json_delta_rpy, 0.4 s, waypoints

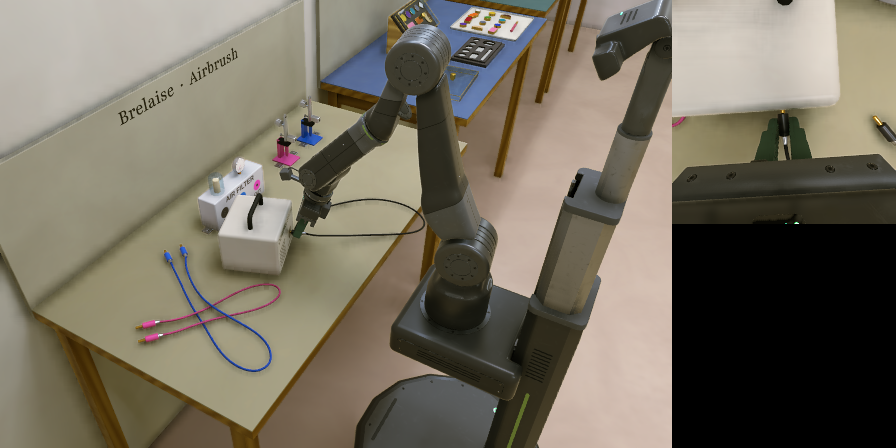R 483 17 52, 35 14 -93, 37 -93 0, 12. Base. Camera -162 957 998, 38 -67 -63, -87 -50 1

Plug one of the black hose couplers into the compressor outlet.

{"arm": {"position": {"x": 10.5, "y": 4.3, "z": -2.8}, "rotation": {"roll": 0.6, "pitch": -1.0, "yaw": 0.0}, "grip": 0.00}, "base": {"forward": 0.2, "left": 0.1, "turn_left": 0.0}}
